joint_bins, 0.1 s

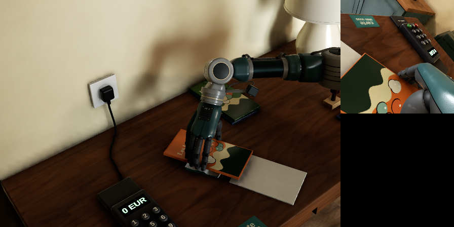R joints 79 43 -73 59 110 -76 -59, 650 -216 932, -3 1 -100, 31 95 0, 96, tips 15 -15 122, 21 106 124, 4 106 125, -12 106 121, -28 99 105. Torso joints 651. Camera 579 653 1758, 15 -77 -62, -99 -15 -6

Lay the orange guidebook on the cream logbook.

129 129 128 130 128 127 129 244 128 128 128 128 128 128 128 128 128 128 128 128 128 128 128 128
